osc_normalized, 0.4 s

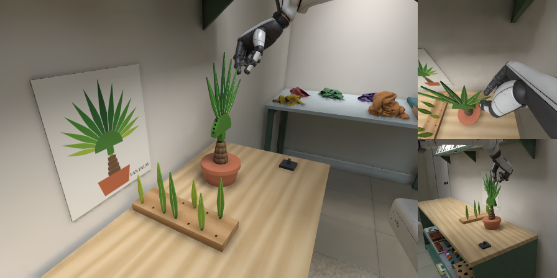R 606 -413 1193, 17 53 -83, 84 -52 -16, 4, tips 21 48 177, 22 85 178, 9 62 105, -14 57 94, -30 55 85. Base. Camera 490 480 1315, 24 -88 -40, -96 -26 -1

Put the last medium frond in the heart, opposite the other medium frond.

[-0.159, 0.244, -0.011, -0.100, 0.350, -0.287, 0.94, 0.000, 0.000, 0.000, 0.000, 0.000, 0.000, 0.000, 0.000, 0.000, 0.000, 0.000, 0.000, 0.000, 0.000, 0.000, 0.000, 0.000, 0.000]
